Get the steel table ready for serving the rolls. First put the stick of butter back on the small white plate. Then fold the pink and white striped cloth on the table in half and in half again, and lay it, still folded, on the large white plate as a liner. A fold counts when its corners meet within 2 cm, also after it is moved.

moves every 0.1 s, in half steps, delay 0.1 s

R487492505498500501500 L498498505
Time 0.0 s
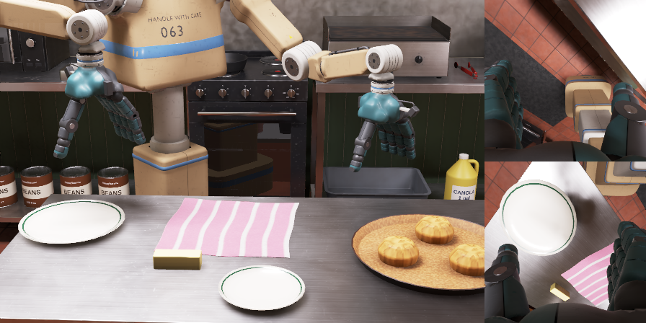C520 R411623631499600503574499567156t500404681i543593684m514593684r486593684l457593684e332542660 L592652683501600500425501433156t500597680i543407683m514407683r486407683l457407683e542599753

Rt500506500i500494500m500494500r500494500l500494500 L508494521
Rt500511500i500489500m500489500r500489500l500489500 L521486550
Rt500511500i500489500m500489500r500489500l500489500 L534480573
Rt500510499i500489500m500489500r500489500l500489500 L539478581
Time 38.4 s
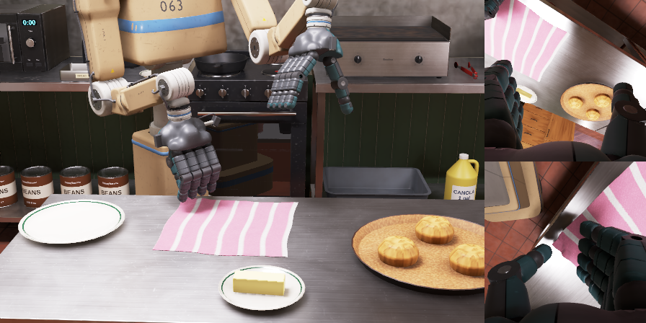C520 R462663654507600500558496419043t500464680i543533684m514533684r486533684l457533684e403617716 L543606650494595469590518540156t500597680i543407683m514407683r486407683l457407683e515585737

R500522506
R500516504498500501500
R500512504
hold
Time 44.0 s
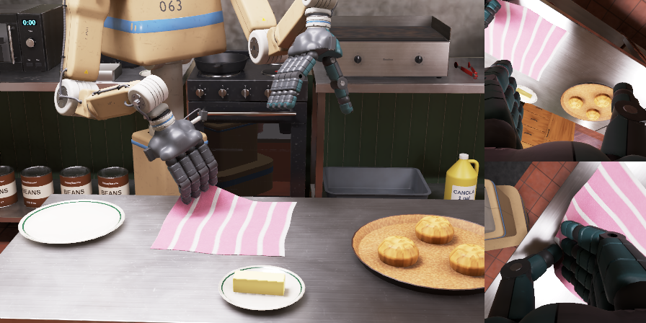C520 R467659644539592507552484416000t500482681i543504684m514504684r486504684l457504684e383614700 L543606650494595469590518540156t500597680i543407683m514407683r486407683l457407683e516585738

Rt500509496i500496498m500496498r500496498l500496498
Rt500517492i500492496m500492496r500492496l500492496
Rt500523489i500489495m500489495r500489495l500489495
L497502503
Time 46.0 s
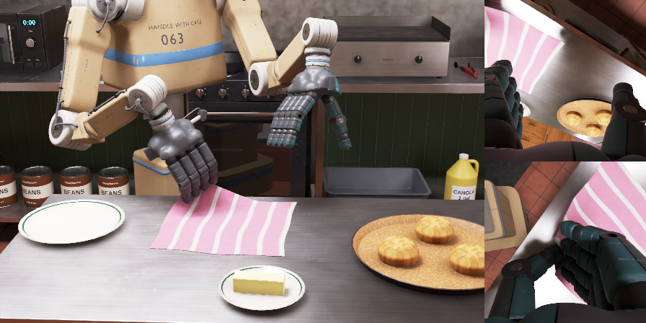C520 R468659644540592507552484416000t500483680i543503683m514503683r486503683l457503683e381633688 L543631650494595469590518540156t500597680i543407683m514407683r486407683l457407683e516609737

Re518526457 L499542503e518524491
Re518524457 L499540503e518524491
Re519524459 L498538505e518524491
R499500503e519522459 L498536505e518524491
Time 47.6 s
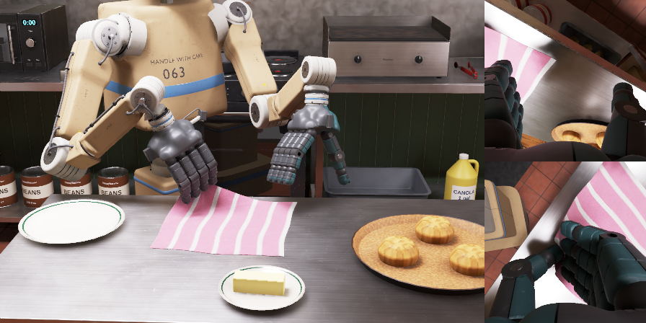C520 R468659644539592507552484416000t500483680i543503683m514503683r486503683l457503683e379647669 L543654650494595469590518540156t500597680i543407683m514407683r486407683l457407683e516633737

L493522505520504497500
L491528504523506493500
L491530504525508493500
L491534504525506493500
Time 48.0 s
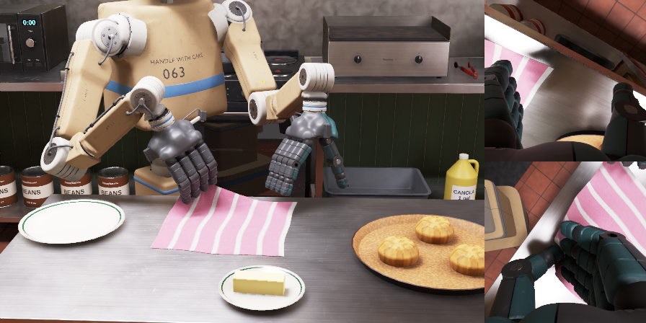C520 R468660644539592507552484416000t500483680i543503683m514503683r486503683l457503683e379647669 L542659650496599484592510539156t500597680i543407683m514407683r486407683l457407683e515630733

L493538503523506493500
L495536504515504494500
L495526504509502496500
L496514506
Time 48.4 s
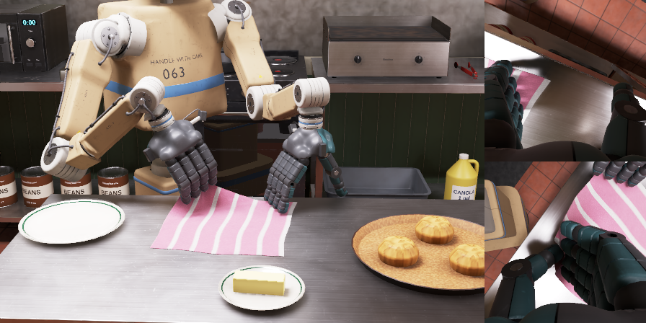C520 R468660644539592507552484416000t500483680i543503683m514503683r486503683l457503683e380647669 L541667650500600499593500537156t500597680i543407683m514407683r486407683l457407683e513624728

hold
hold
hold
R503498501 Lt500497500i500504500m500504500r500504500l500504500
R505498502 L498504505t500491500i500509500m500509500r500509500l500509500
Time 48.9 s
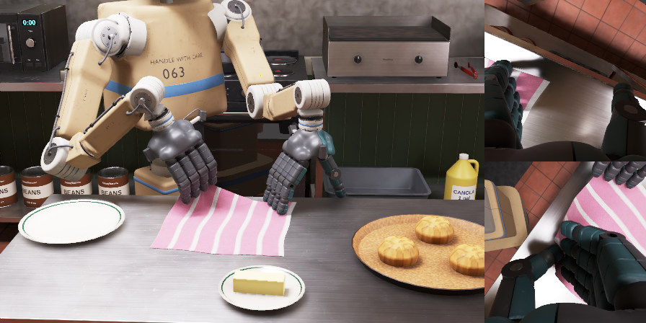C520 R468660645539592507552484416000t500483680i543503683m514503683r486503683l457503683e380647669 L541667650499600500593501536156t500597680i543406683m514406683r486406683l457406683e513623728

R506498504 Lt500488500i500513500m500513500r500513500l500513500
R505498507499500498500 Lt500488500i500513500m500513500r500513500l500513500
R505498507 Lt500488500i500513500m500513500r500513500l500513500
R504498505 Lt500488500i500513501m500513501r500513501l500513501
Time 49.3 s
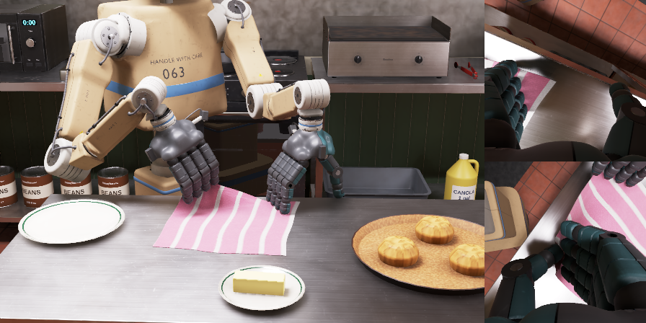C520 R469660645540591507552483416000t500483680i543503683m514503683r486503683l457503683e381648670 L541667649500600500593500536146t500588680i543416683m514416683r486416683l457416683e513623727

R504498505 Lt500488500i500514501m500514501r500514501l500514501
R504498505499500498500 Lt500488500i500514501m500514501r500514501l500514501
R506498504 Lt500488500i500513500m500513500r500513500l500513500
R504498505 Lt500488500i500512500m500512500r500512500l500512500
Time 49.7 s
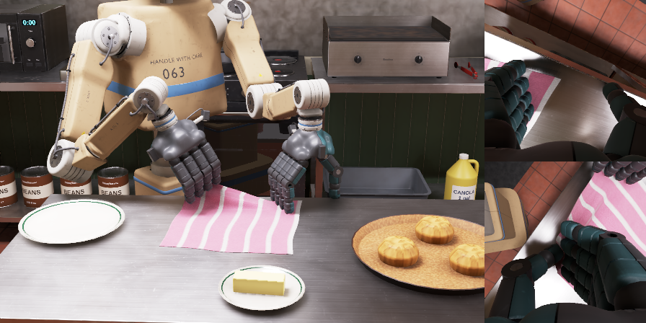C520 R470660645541591507552483416000t500483680i543503683m514503683r486503683l457503683e383649671 L541667649500600500593500536121t500577680i543430683m514430683r486430683l457430683e513623727

R504496505 Lt500488500i500512500m500512500r500512500l500512500
R504496505 Lt500487500i500513500m500513500r500513500l500513500
R504498505499502498500 L499508509500500500500t500487500i500513500m500513500r500513500l500513500
R504498505 Lt500487500i500512500m500512500r500512500l500512500
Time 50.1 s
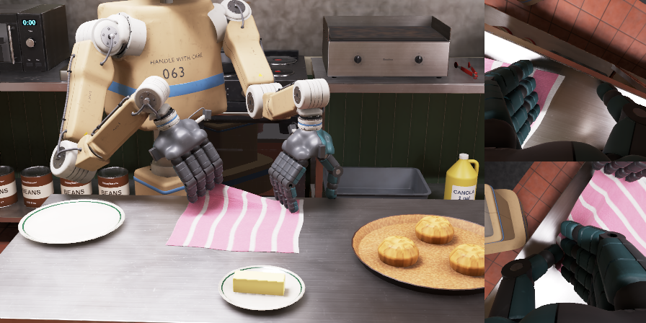C520 R472659646541591506552483416000t500483680i543503683m514503683r486503683l457503683e385650671 L540666649500600500593500536099t500566680i543441683m514441683r486441683l457441683e513623727

R504498505 Lt500487500i500512500m500512500r500512500l500512500
R504498505 Lt500487500i500512500m500512500r500512500l500512500
R502498506 Lt500487500i500505500m500505500r500505500l500505500
R502498506501500497500 L500510506t500487500i500505500m500505500r500505500l500505500
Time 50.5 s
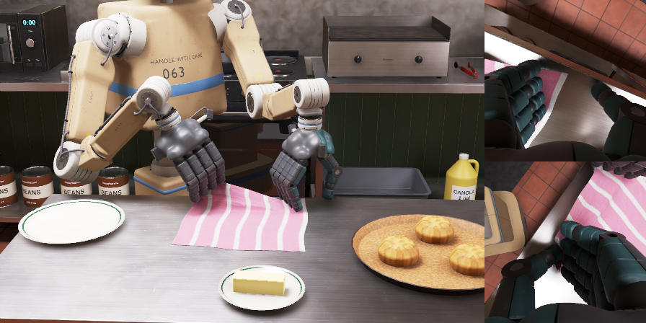C520 R473659646542591506551482416000t500483680i543503683m514503683r486503683l457503683e387651673 L540666649500600499593500536078t500557680i543453683m514453683r486453683l457453683e513623727

R504498505 Lt500499501i500501500m500501500r500501500l500501500
R504498505 Lt500492500i500505500m500505500r500505500l500505500
R504498505 Lt500483498i500509499m500509499r500509499l500509499
R504498505 Lt500476495i500512498m500512498r500512498l500512498
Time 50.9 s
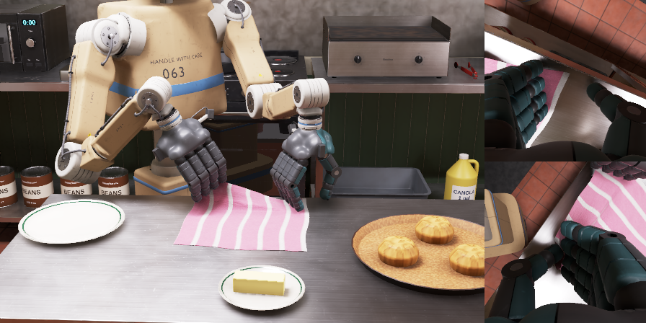C520 R474659647543590506551482416000t500483680i543503683m514503683r486503683l457503683e388651673 L541666649500600500593500536069t500550680i543455684m514455684r486455684l457455684e513623727

R504498505 Lt500477495i500512498m500512498r500512498l500512498
R504498505 Lt500502502i500499501m500499501r500499501l500499501
R502498506499500498500 Lt500510503
R502498506 L504508509502498499500m500493502r500493502l500493502
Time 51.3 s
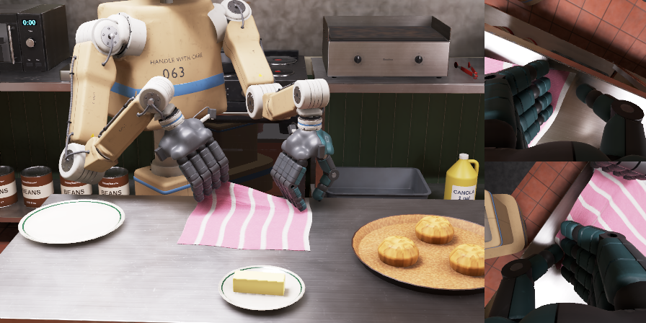C520 R475659647543590506551482416000t500483680i543503683m514503683r486503683l457503683e390652674 L540667649499600499593501536041t500531677i543465682m514465682r486465682l457465682e513624727

R504498505 Lt500510502m500495501r500495501l500495501
R506498504 Lt500509502i500499500
R506498504499502498500 Lt500509502
R506498504 Lt500509501m500497500r500497500l500497500
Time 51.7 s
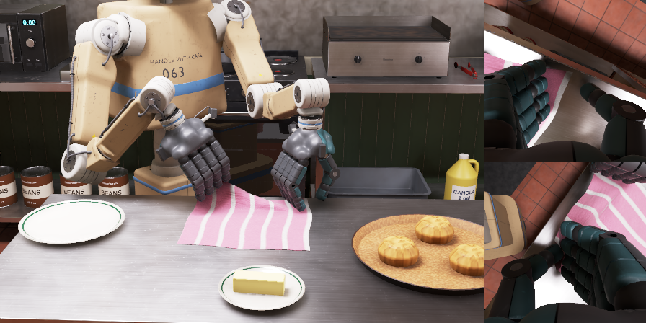C520 R476659648544590506550481416000t500483680i543503683m514503683r486503683l457503683e391653675 L541666649499600499593501536054t500539679i543459684m514459684r486459684l457459684e514623727

R507498506 Lt500509501m500498500r500498500l500498500
R507498506 Lt500509501
R507498506
R506498504499500498500
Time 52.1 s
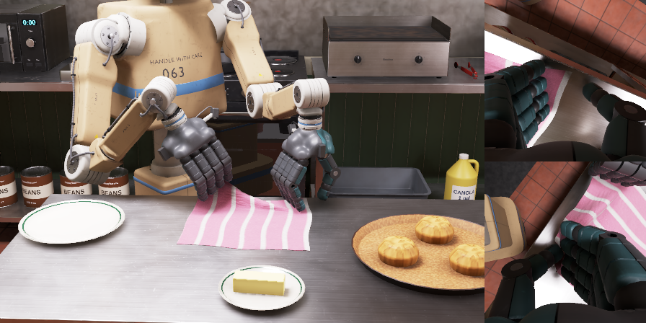C520 R478659649545589506550481415000t500483680i543503683m514503683r486503683l457503683e393654676 L541666649500600500593500537059t500543680i543458684m514458684r486458684l457458684e513623727

R506498504 Lm500499500r500499500l500499500
R504498505
R507498506 Lt500505501m500500501r500500501l500500501
Lt500504502m500500501r500500501l500500501
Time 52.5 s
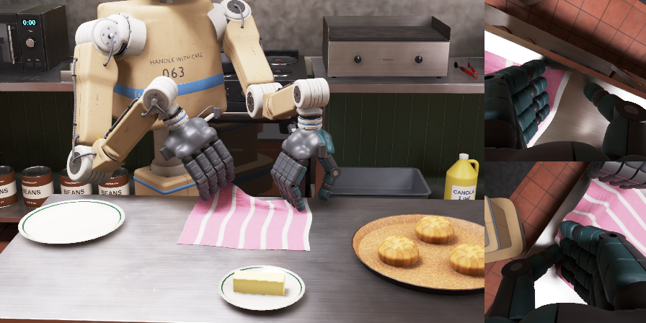C520 R479659649545589506549480415000t500483680i543503683m514503683r486503683l457503683e394654677 L541666649500600500593500537061t500545680i543458684m514458684r486458684l457458684e513623727

R504498505 Lm500501500r500501500l500501500
hold
Lt500503501
hold
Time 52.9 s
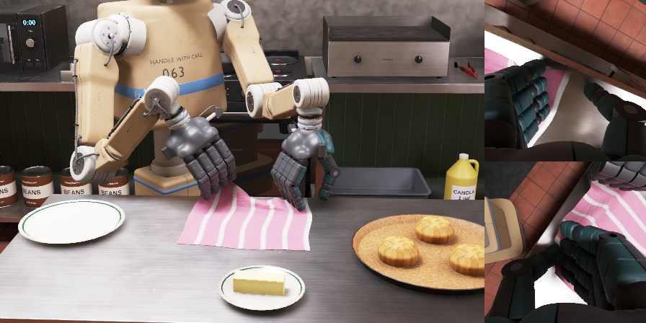C520 R480659649546589506549480415000t500483680i543503683m514503683r486503683l457503683e396655678 L541666649500600500593500537060t500545681i543459684m514459684r486459684l457459684e513623727

Lt500502501
hold
L501512508500500504500t500501500
R499500503499500498500 L501508508t500505500i500497500m500497500r500497500l500497500
R501500502 L502496510500498504500t500507500i500495500m500495500r500495500l500494500
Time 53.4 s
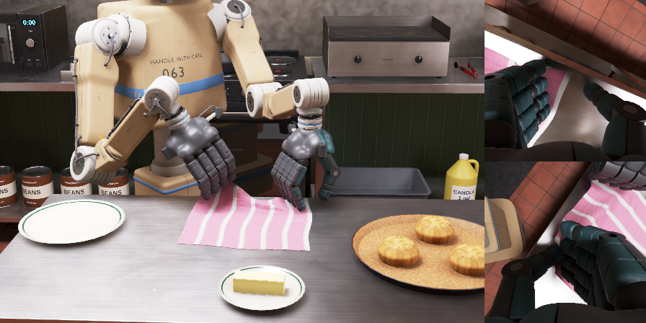C520 R480659649546589506549480415000t500483680i543503683m514503683r486503683l457503683e396655678 L541666649500600500593500537059t500545681i543460684m514460684r486460684l457460684e513623727

R503498501 L500482511499494503500t500509500l500493500
R505496502501500497500 L500478511496484501500t500505500l500496500
L497486510496474501500t500500499l500499500
R501498504 L497494510498470501500
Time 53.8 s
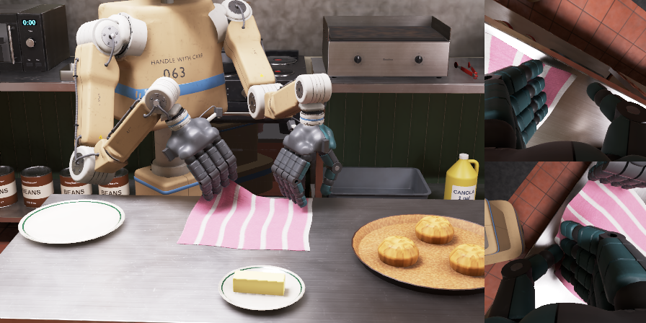C520 R481659649547588506549480415000t500483680i543503683m514503683r486503683l457503683e395655678 L541663650499600499589501545070t500551681i543455684m514455684r486455684l457455684e514623728

R503500501 L498496507500470500500
R504500500501500497500 L498496507500468500500
R504498500 L498498507497468499500t500499500
R503498501 L497500508497470499500
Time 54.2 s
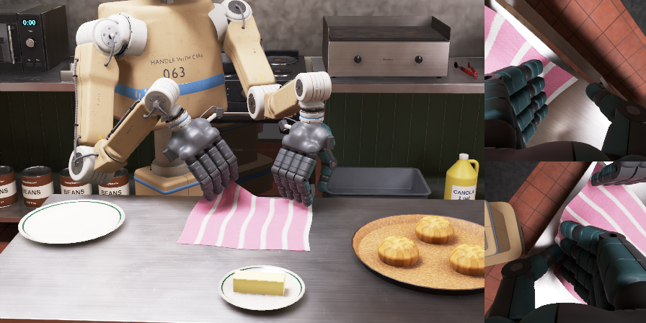C520 R482659649548587507549480415000t500483680i543503683m514503683r486503683l457503683e395654678 L541663651499600498575502566068t500549680i543455684m514455684r486455684l457455684e514624728

R503498503501500497500 L495502508500470500500
R505498502 L494504507500470500500
R504500500 L493506505500474500500
R505498502502500499500 L496514506503482501500
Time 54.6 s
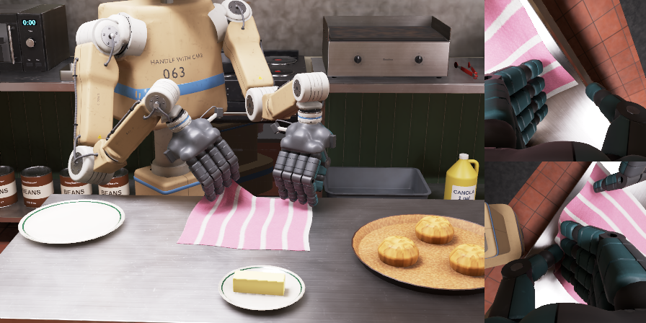C520 R483659648549587507549480415000t500483680i543503683m514503683r486503683l457503683e394654677 L541664652500600497558502582068t500549680i543455684m514455684r486455684l457455684e513626729

R503498503 L498522505504492500500
L500516504
R499498503499500498500 L498504505500500500500
hold
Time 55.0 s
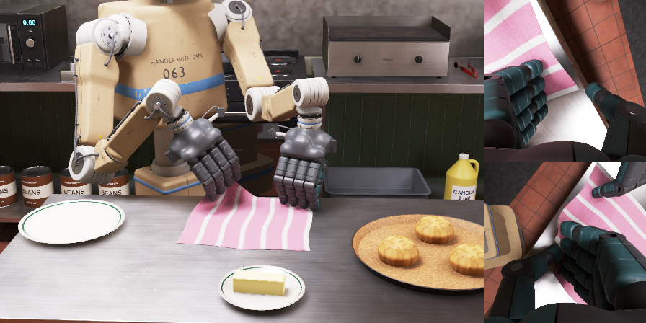C520 R483659648549587508549480415000t500483680i543503683m514503683r486503683l457503683e395654677 L540666651500600499552501585067t500549680i543455684m514455684r486455684l457455684e512626729

hold
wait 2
R501498504 L500504504t500495500i500505500m500505500r500505500l500505500
R504498505 L499504503
R504498505 L501504502t500495500i500505500m500505500r500505500l500505500
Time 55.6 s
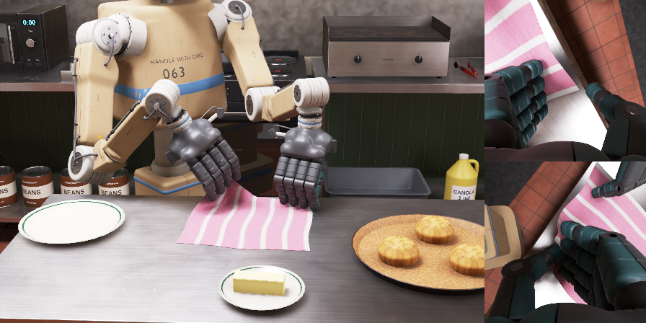C520 R483659648550586508548480415000t500483680i543503683m514503683r486503683l457503683e395654677 L540666651499600498552502585067t500548680i543455684m514455684r486455684l457455684e513626729

R504498505 L501504502t500495500i500505500m500505500r500505500l500505500
R502498506 L501504502t500495500i500505500m500505500r500505500l500505500
R502498506 L501504502t500495500i500505500m500505500r500505500l500505500
R502498506 L501504504t500495500i500505500m500505500r500505500l500505500
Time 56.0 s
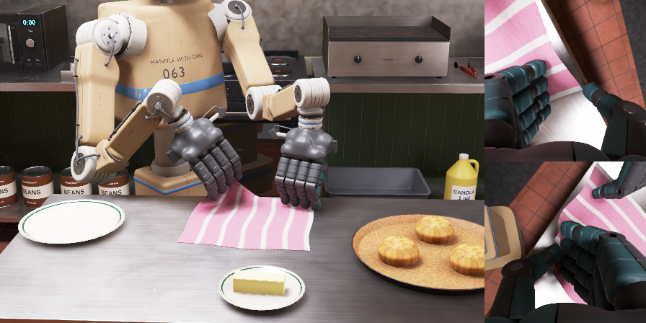C520 R484659649550586508549480415000t500483680i543503683m514503683r486503683l457503683e396655678 L541666650499600498552502585056t500543680i543461684m514461684r486461684l457461684e513625728

R504498505 L501504504t500495500i500505500m500505500r500505500l500505500
R504500505 L501506502t500500499i500505500m500505500r500505500l500505500
R504500505 L500506500t500500499i500505500m500505500r500505500l500505500
L502506499i500505500m500505500r500505500l500505500
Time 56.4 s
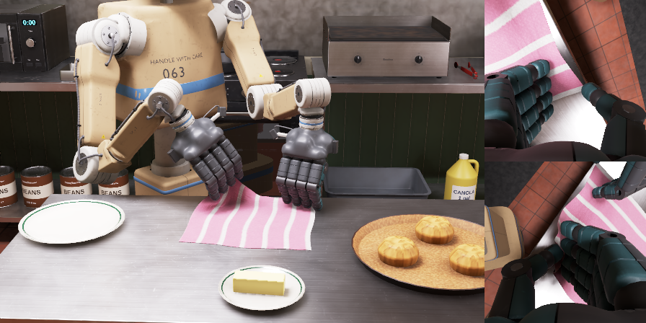C520 R485659649550586508549480415000t500483680i543503683m514503683r486503683l457503683e398655679 L541666650499600499552502586049t500542681i543467683m514467683r486467683l457467683e514624728

R503498503 L502506499t500499500i500505500m500505500r500505500l500505500
R504498505 Lt500499500i500504500m500504500r500504500l500504500
R504498505 L501506504t500499500i500504500m500504500r500504500l500504500
Lt500499500i500504500m500504500r500504500l500504500
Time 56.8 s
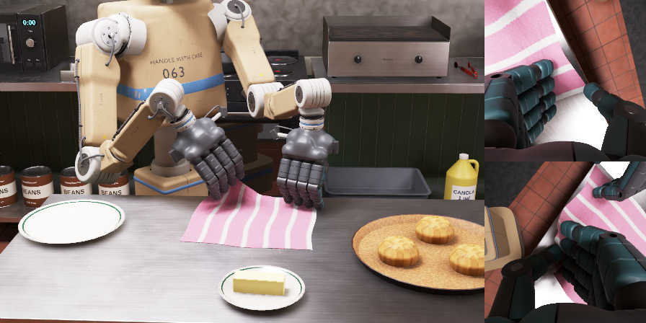C520 R486659650550586508549480415000t500483680i543503683m514503683r486503683l457503683e399655679 L541666649499600499551502586047t500545680i543472683m514472683r486472683l457472683e514623727

R502498506 Li500504501m500504501r500504501l500504501
R504498505 Lt500499500i500504501m500504501r500504501l500504501
R504498505 Li500504500m500504500r500504500l500504500
R502498506 Lt500499500i500505500m500505500r500505500l500505500
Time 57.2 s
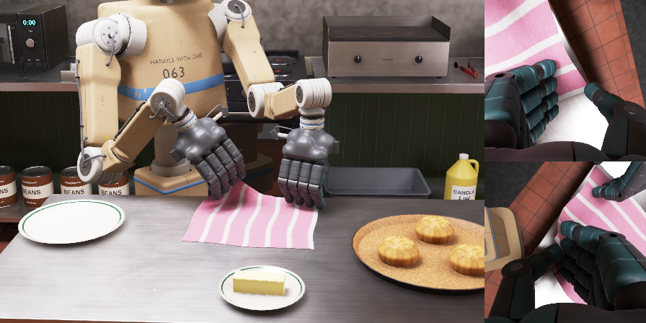C520 R486659650550586508548480415000t500483680i543503683m514503683r486503683l457503683e400656680 L541666649499600498552502586044t500546681i543476684m514476684r486476684l457476684e514623727

R502498506 Li500505500m500505500r500505500l500505500
R502498506 L498506507502502499500i500505500m500505500r500505500l500505500
R504498505 Li500504500m500504500r500504500l500504500
R504498505 Li500504500m500504500r500504500l500504500
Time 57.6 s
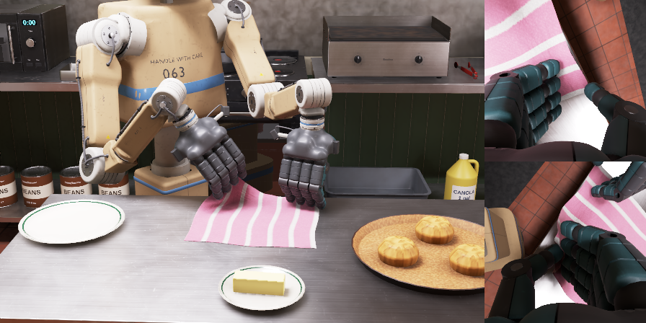C520 R487659651550586508549480415000t500483680i543503683m514503683r486503683l457503683e401656680 L542666649499600499552502586038t500546681i543482683m514482683r486482683l457482683e514623727

R504498505 Li500504500m500504500r500504500l500504500
R502498506 Li500504500m500504500r500504500l500504500
R502498506 Li500504501m500504501r500504501l500504501
Li500504501m500504501r500504501l500504501
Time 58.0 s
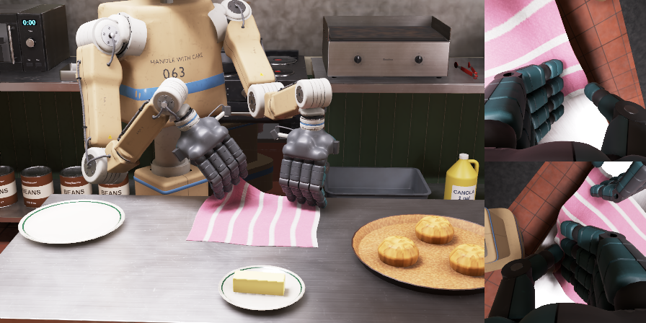C520 R488659651550586508549480415000t500483680i543503683m514503683r486503683l457503683e402656681 L542666649499600499552501586033t500546681i543487683m514487683r486487683l457487683e514623727

R501498504 Li500504501m500504501r500504501l500504501
Li500505500m500505500r500505500l500505500
Li500505500m500505500r500505500l500505500
Lt500496499i500501499m500501499r500501499l500501499
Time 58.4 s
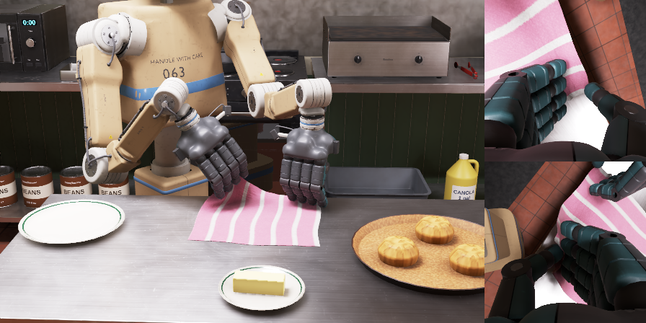C520 R488659651550586508549480415000t500483680i543503683m514503683r486503683l457503683e403656681 L542666649499600499552501586028t500546681i543492684m514492684r486492684l457492684e514623727

L498506507t500486497i500504498m500504498r500504498l500504498
L498496505499502498500t500477495i500507497m500507497r500507497l500507497
L497484503496502500500t500474494i500508497m500508497r500508497l500508497
L492470497489502500500
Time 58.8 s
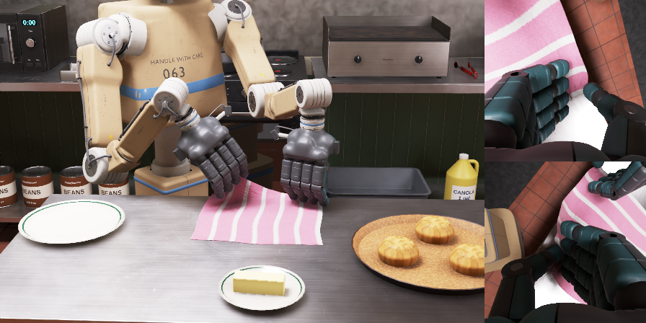C520 R488659651550586508549480415000t500483680i543503683m514503683r486503683l457503683e403656681 L542666649500600500551500586020t500543680i543497682m514497682r486497682l457497682e514623727

L492466497487502501500i500505499m500505499r500505499l500505499
L494470500486502503500t500490497i500504499m500504499r500504499l500504499
L494474502486502503500t500507505i500494504m500494504r500494504l500494504
Lt500505506
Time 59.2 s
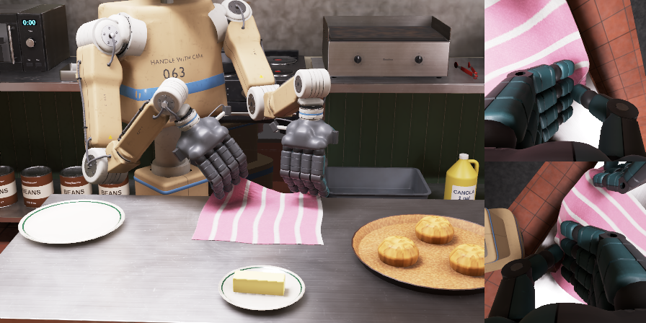C520 R488659651550586508548480415000t500483680i543503683m514503683r486503683l457503683e403656681 L541660647499600490552509585000t500522675i543504680m514504680r486504680l457504680e514625729

Lt500504505
L499500503498500501500t500500502
L499498503t500497500
Lt500495500i500495500m500495500r500495500l500495500
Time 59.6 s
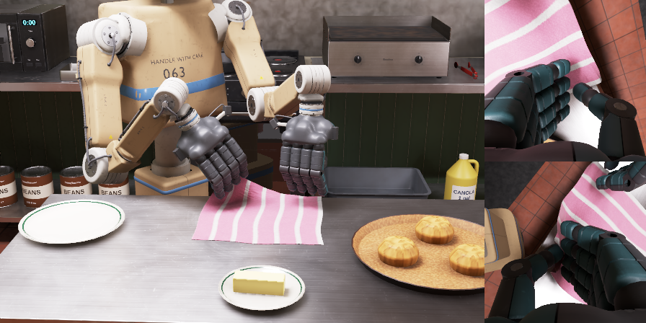C520 R488659651550586508549480415000t500483680i543503683m514503683r486503683l457503683e403656681 L541658647498599486552513584003t500527680i543497684m514497684r486497684l457497684e514626730

L498498507i500496500m500496500r500496500l500496500
Lt500496500
Lt500494500i500492500m500492500r500492500l500492500
L495500504500504500500t500501500i500487500m500487500r500487500l500487500
